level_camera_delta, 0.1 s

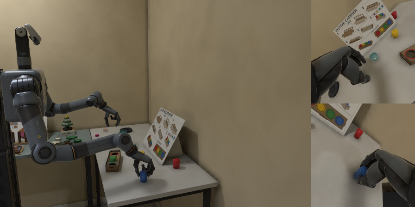R -67 579 1144, 0 100 0, 98 0 21, 30, tips 16 23 123, 26 69 124, 6 70 124, -13 40 60. L -306 446 1614, 0 100 0, -99 0 -16, 41, tips 17 -18 124, 26 -75 125, 6 -75 125, -13 -40 66. Base. Camera 622, 0 18 98, 100 1 0

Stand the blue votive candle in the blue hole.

R500497500500500500485t501517496i499492498m500491497r500501497 Lt500500500i500501500m500500500r500499499 B500500500
